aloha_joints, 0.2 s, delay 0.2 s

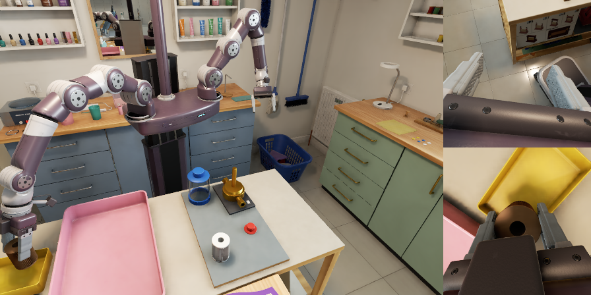R joints 62 56 25 54 2 22 -2, 345 -717 997, 19 -34 -92, -88 -48 -1, 58. L joints 79 38 -9 136 54 47 10, 237 413 1110, 54 -35 -77, -64 -76 -10, 94. Torso joints 862. Base. Camera 1068 -531 1654, -66 53 -54, 61 79 1
[1.387, 0.656, -0.153, 2.376, 0.935, 0.828, 0.175, 1.00, 1.080, 0.972, 0.432, 0.941, 0.028, 0.392, -0.037, 0.62, 0.862, 0.000, 0.000, 0.000]

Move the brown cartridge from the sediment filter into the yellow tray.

[1.387, 0.655, -0.153, 2.376, 0.935, 0.827, 0.175, 1.00, 1.082, 1.010, 0.412, 0.907, 0.029, 0.408, -0.040, 0.59, 0.862, 0.000, 0.000, 0.000]
